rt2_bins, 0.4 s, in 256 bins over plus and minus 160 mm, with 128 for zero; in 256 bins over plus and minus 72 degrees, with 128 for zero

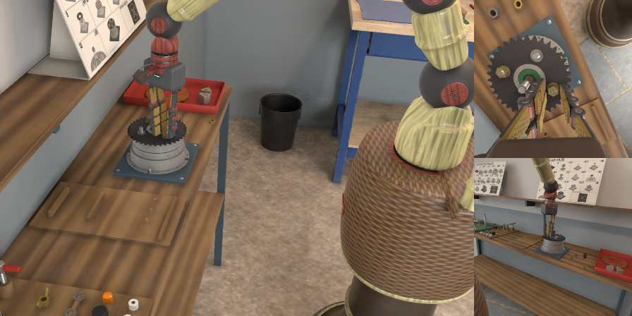R 660 21 125, 1 0 -100, -89 45 -1, 24. Base. Camera 373 1166 800, 7 -84 -54, -99 -12 6

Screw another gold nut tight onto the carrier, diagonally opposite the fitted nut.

0 127 129 128 128 128 211 208 128 128 128
